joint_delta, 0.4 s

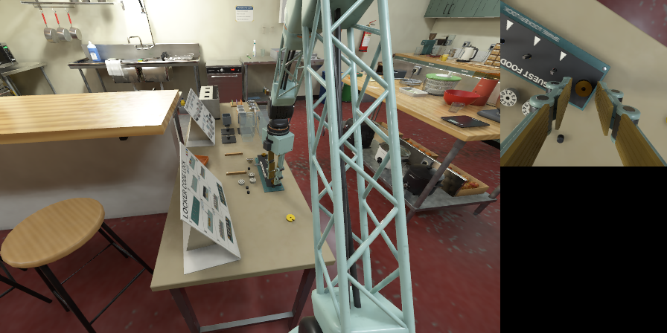R joints 27 34 113 0 34 63, 645 -320 70, -1 0 -100, -100 0 1, 39. Torso joints 34. Base. Head -31 36. Camera 55 165 680, 69 -41 -59, -51 -86 0

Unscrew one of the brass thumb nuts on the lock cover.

R500507503499489501500 B500500500
